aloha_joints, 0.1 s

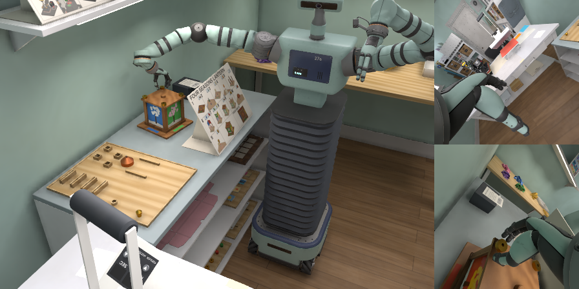R joints 74 94 -108 50 -109 134 -61, 255 -674 173, 0 0 -100, -90 43 0, 35, tips 13 15 104, 20 63 105, 5 63 105. L joints 114 80 -65 97 131 -113 82, 470 259 512, 0 0 -100, -100 0 0, 81, tips 13 10 103, 18 -89 104, 3 -90 105. Torso joints 308. Base. Camera 1768 380 1036, -75 -37 -55, -45 90 0
[1.989, 1.392, -1.134, 1.690, 2.286, -1.976, 1.426, 1.00, 0.013, 0.010, 0.103, 0.018, -0.089, 0.104, 0.003, -0.090, 0.105, 1.298, 1.638, -1.885, 0.877, -1.905, 2.339, -1.067, 0.43, 0.013, 0.015, 0.104, 0.020, 0.063, 0.105, 0.005, 0.063, 0.105, 0.308, 0.000, 0.000, 0.000]

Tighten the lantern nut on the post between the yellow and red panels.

[1.989, 1.394, -1.134, 1.691, 2.287, -1.976, 1.426, 1.00, 0.013, 0.010, 0.103, 0.018, -0.089, 0.104, 0.003, -0.090, 0.105, 1.356, 1.699, -1.885, 1.062, -2.017, 2.237, -1.138, 0.44, 0.013, 0.015, 0.104, 0.020, 0.063, 0.105, 0.005, 0.063, 0.105, 0.308, 0.000, 0.000, 0.000]
